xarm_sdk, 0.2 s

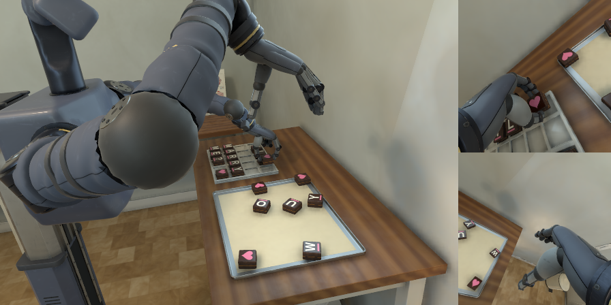R 489 -141 408, 0 0 -100, 100 0 0, 96, tips 15 -12 123, 21 106 124, 4 106 125, -13 107 122, -28 104 102. L 523 387 61, 0 0 -100, -100 -9 0, 37, tips 15 -20 124, 23 -72 125, 6 -72 125, -10 -41 61, -22 -41 55. Camera 374 -742 601, 1 91 -41, 99 -5 -10
right.set_servo_cartesian([488.7, -141.2, 407.7, -180.0, 0.0, 90.0])
right.set_gripper_position(850)
right.move_thumb(14.9, -12.0, 123.1)
right.move_index(21.1, 105.6, 124.2)
right.move_middle(3.9, 106.3, 125.3)
right.move_ring(-12.6, 106.7, 121.6)
right.move_little(-28.2, 104.4, 102.2)
left.set_servo_cartesian([522.7, 387.3, 61.4, -179.8, 0.2, -84.6])
left.set_gripper_position(326)
left.move_thumb(14.9, -20.2, 124.1)
left.move_index(23.4, -71.9, 124.7)
left.move_middle(6.3, -72.0, 124.8)
left.move_ring(-9.7, -40.8, 61.2)
left.move_little(-21.7, -40.6, 54.9)

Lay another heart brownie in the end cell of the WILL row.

right.set_servo_cartesian([489.0, -141.2, 407.5, -180.0, 0.0, 90.0])
left.set_servo_cartesian([521.8, 387.2, 41.2, -179.9, 0.2, -84.5])
left.set_gripper_position(198)
left.move_thumb(15.0, -23.5, 124.2)
left.move_index(23.2, -70.1, 124.4)
left.move_middle(6.3, -69.9, 124.2)
left.move_ring(-9.7, -40.9, 61.1)
left.move_little(-21.1, -40.2, 55.6)
